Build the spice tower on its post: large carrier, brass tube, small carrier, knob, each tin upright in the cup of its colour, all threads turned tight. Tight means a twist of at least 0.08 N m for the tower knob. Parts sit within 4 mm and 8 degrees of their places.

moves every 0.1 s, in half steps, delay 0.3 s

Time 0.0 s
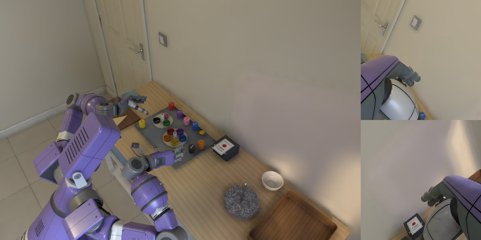C544 R484726440509549587600497491096t515488623i521606624m504606625r487607622e490736343 L452720505588545515518496402096t515512623i521394624m504394625r487393622e362725517

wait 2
Li501500500r500511501
Li502500500m501500500r500542494
Li502500500m502500500r502563467
Lr503551448
Lr503524456
Lr501504478
Lr500501493
Lr500499496
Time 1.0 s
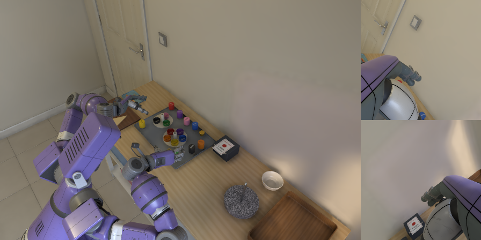C544 R484726440509549587600497491096t515488623i521606624m504606625r487607622e490736343 L452720505588545515518496402096t515512623i523394624m506394625r489457591e362725517

R500494500 L500494500r500499497e511510504
R498480499e505498513 L500480498e529520508
R498462499e507490519 L498462499e539518507
R498450499501500498500e505478519 L498448499501500498500e544510502
R498438499e499466515 L498438499e547502497
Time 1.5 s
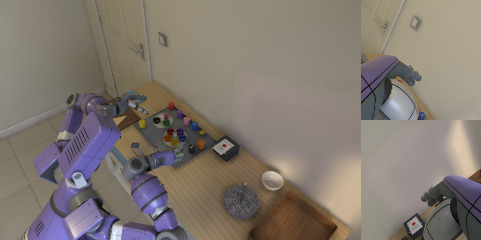C544 R484726440509549587600497491096t515488623i521606624m504606625r487607622e490736343 L452719505588545515518496402096t515512623i523394624m506394625r490460567e363726517

R498442499e496462511 L498442499e537494491
R500448500e495462505 L500450500e528486489
R500450500e492460502 L500452500e516476488
R500454500e491462498 L502456500e509472487
R502462501e489466496 L502462501e503474487
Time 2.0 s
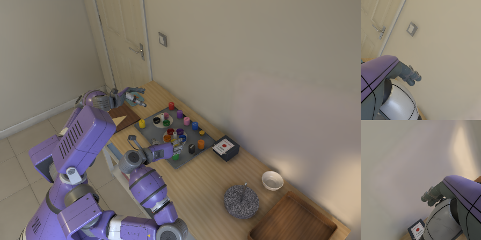C544 R483713440510548587600495491096t515488623i521606624m504606625r487607622e490730348 L452706504588544514518496402096t515512623i523394624m506394625r490460566e373728517

R505482503499500502500e490478492 L505482503e498484490
R505498505e495494497 L505498505499500502500e498496492
hold
hold
L500498498
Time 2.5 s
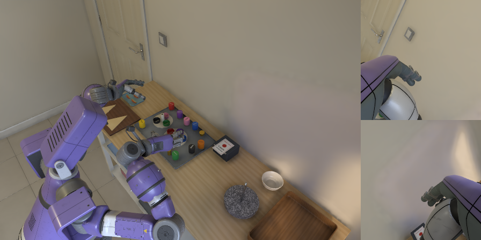C544 R483702440509548587600496491096t515488623i521606624m504606625r487607622e487721347 L452696504588544515518496402096t515512623i523394624m506394625r490460566e375722514

hold
B501500499
B506497491
B515493477
B526488461
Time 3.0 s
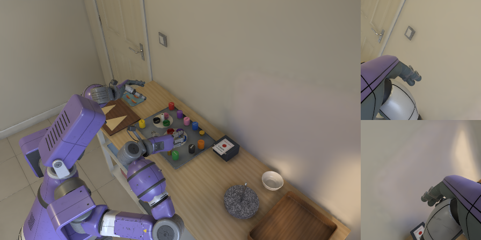C544 R484703440509549587600496491096t515488623i521606624m504606625r487607622e488721347 L452697505588545514518496402096t515512623i523394624m506394625r490460566e376722514

B536484447
B544480435
R506502501 B548477428
B550476425
B549476425
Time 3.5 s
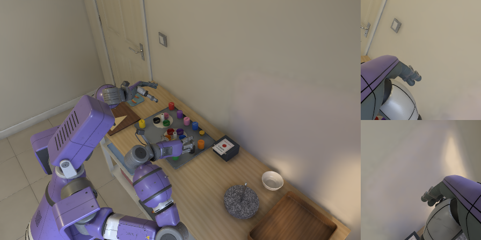C544 R500703429520549585598496479096t515488623i521606624m504606625r487607622e495721334 L477697497589545504506496400096t515512623i523394624m506394625r490460566e408722515

B546477429
B541480437
B535483447
B527488459
B516493475
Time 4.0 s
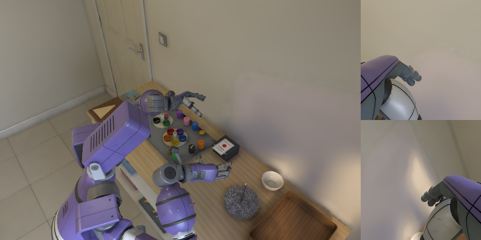C544 R531703401539549578590496457096t515488623i521606624m504606625r487607622e501721313 L525697473587546482482496402096t515512623i523394624m506394625r490460566e455722508

hold
hold
hold
hold
hold
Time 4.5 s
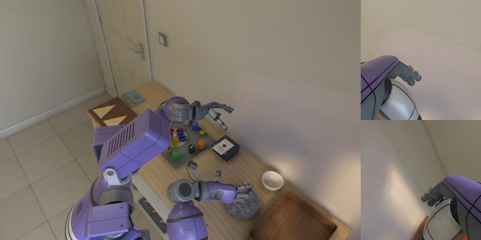C544 R544703384549549572584497446096t515488623i521606624m504606625r487607622e503721300 L546697455584546472470496405096t515512623i523394624m506394625r490460566e482722499

hold
hold
hold
hold
hold
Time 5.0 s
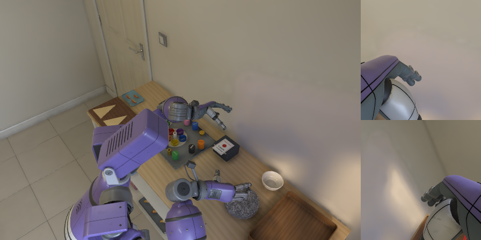C544 R543703384549549572584496446096t515488623i521606624m504606625r487607622e503721300 L545697456585545472470496405096t515512623i523394624m506394625r490460566e481722500

hold
L500502502
L501506504498500500500
L504512507499502502500e500518500
L506518509497502503500e502530500
L510526514495502503500e500540500
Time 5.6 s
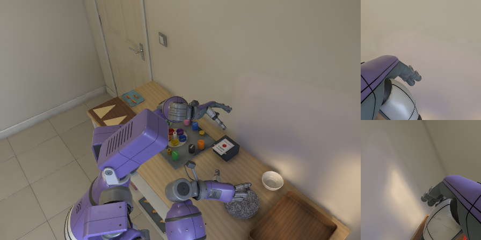C544 R543703384549549572584496446096t515488623i521606624m504606625r487607622e503721300 L545697456585545472470496405096t515512623i523394624m506394625r490460566e481723500

L509532519495502503500e498546500
L510538524495502505500e494554501
L510546533493502506500e490562500
L509552539491500506500e485568499
L507562546492498508500e479574499
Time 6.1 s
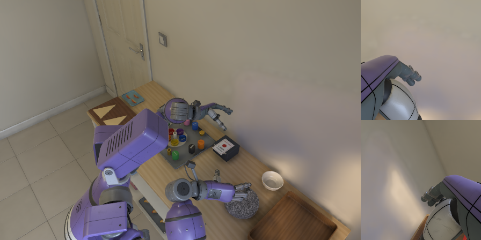C544 R543703384549549572584496446096t515488623i521606624m504606625r487607622e503721300 L547702458583546469469492405096t515512623i523394624m506394625r490460566e481730500

L504566552494496508500e473576498
L498576562494494508500e465580498
L493584572494490510500e458582498
L486588577496488511500e450580496
L477594584497486513500e441578494
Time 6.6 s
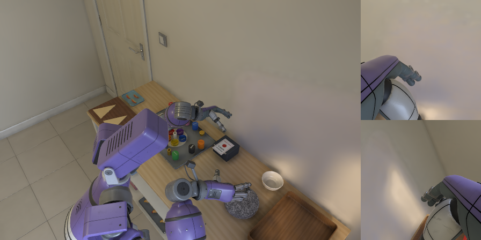C544 R543703384549549572584496446096t515488623i521606624m504606625r487607622e503721300 L549718470580550466470483406096t515512623i523394624m506394625r490460566e475752500

L468598588499484515500e432574492
L456602593502482516500e426570491
L443602596504480518500e420564492
L432606601505480521500e414558492
L421598599508480523500e413548490
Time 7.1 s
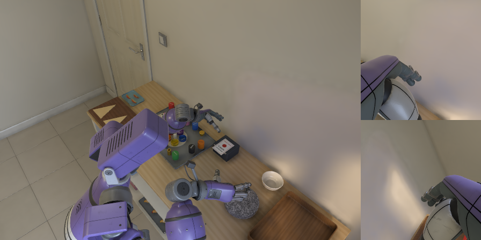C544 R543703384549549573584496446096t515488623i521606624m504606625r487607622e503721300 L543742492577557473483478404096t515512623i523394624m506394625r490460566e459772498

L412590595512480524500e411538488
L401586592514478525500e407532489
L395574587514480525500e409522489
L393562579514482525500e413514490
L392552573514482525500e418506491
